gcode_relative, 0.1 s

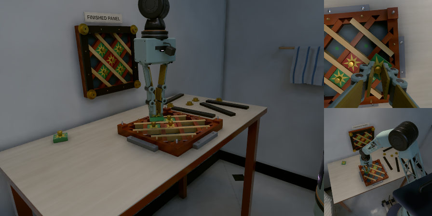R 635 300 121, 2 1 -100, 22 98 2, 16. Base. Camera 92 876 359, 64 -71 -29, -75 -66 -3

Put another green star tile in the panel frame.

G91 G1 X-14.2 Y-8.9 Z-8.0 A-0.1 B-0.1 C-1.0 S0.4
